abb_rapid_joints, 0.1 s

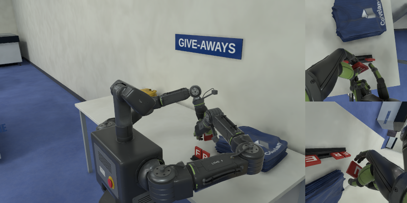R joints 95 21 -83 92 90 -56 -76, 537 69 204, 75 21 -63, -54 75 -38, 65, tips 15 7 124, 24 87 126, 6 87 125, -10 40 65, -22 40 59. L joints 94 29 -75 68 100 -89 73, 560 92 219, -44 -60 -67, -74 -19 65, 6, tips 15 -36 124, 24 -57 126, 6 -58 125, -10 -43 56, -22 -41 51. Torso joints 347. Base. Camera -340 -766 828, 51 79 -34, 83 -55 -3
T_ROB_R: MoveAbsJ [95.1,20.6,-83.3,92.1,90.0,-55.7,-76.4], vmax, fine, tool0;
T_ROB_R: g_MoveTo 64.8;
T_ROB_R: Set_thumb [14.6,6.9,124.4];
T_ROB_R: Set_index [23.9,86.8,125.5];
T_ROB_R: Set_middle [6.2,86.6,125.2];
T_ROB_R: Set_ring [-9.7,40.3,65.4];
T_ROB_R: Set_little [-21.8,39.5,58.7];
T_ROB_L: MoveAbsJ [94.1,29.5,-75.3,68.0,99.9,-88.8,72.5], vmax, fine, tool0;
T_ROB_L: g_MoveTo 6.1;
T_ROB_L: Set_thumb [14.7,-36.3,124.0];
T_ROB_L: Set_index [24.1,-57.0,125.8];
T_ROB_L: Set_middle [5.8,-57.8,125.3];
T_ROB_L: Set_ring [-10.1,-43.3,55.6];
T_ROB_L: Set_little [-22.1,-41.5,50.7];
Set_torso [347.4];
Set_base [0.0,0.0,0.0];

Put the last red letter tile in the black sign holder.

T_ROB_R: MoveAbsJ [96.9,22.3,-82.3,96.4,90.1,-57.1,-73.1], vmax, fine, tool0;
T_ROB_R: g_MoveTo 66.1;
T_ROB_R: Set_thumb [14.6,5.9,124.4];
T_ROB_R: Set_index [23.9,86.6,125.6];
T_ROB_R: Set_middle [6.2,87.6,125.2];
T_ROB_R: Set_ring [-9.7,40.3,65.5];
T_ROB_R: Set_little [-21.2,39.5,58.9];
T_ROB_L: MoveAbsJ [94.2,29.5,-75.3,68.1,99.9,-88.8,72.6], vmax, fine, tool0;
T_ROB_L: g_MoveTo 0.0;
T_ROB_L: Set_thumb [18.0,-62.6,112.3];
T_ROB_L: Set_index [20.8,-41.4,119.5];
T_ROB_L: Set_middle [5.2,-44.6,118.5];
T_ROB_L: Set_ring [-10.3,-43.6,55.5];
T_ROB_L: Set_little [-21.8,-41.5,50.7];
